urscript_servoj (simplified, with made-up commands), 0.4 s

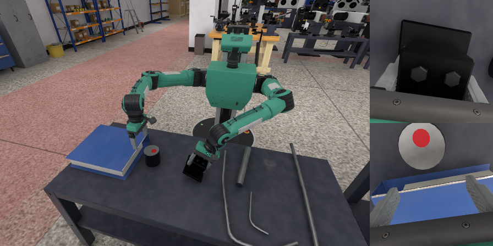R joints 105 34 -98 53 99 -98 108, 760 -368 728, -1 0 -100, 100 0 -1, 96. L joints 104 5 -114 59 122 -52 48, 763 -82 631, 20 -42 -89, 0 -91 42, 70. Torso joints 241. Camera 1373 30 1317, -79 -22 -57, -27 96 0
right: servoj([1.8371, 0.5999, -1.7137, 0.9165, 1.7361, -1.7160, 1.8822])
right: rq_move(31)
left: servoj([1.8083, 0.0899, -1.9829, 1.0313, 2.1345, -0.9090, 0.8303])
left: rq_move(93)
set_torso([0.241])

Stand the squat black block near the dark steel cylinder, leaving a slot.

right: servoj([1.8387, 0.6041, -1.7134, 0.9260, 1.7355, -1.7150, 1.8874])
left: servoj([1.8446, -0.0863, -2.0654, 0.8709, 2.0651, -1.1216, 0.8673])
left: rq_move(116)
set_torso([0.242])
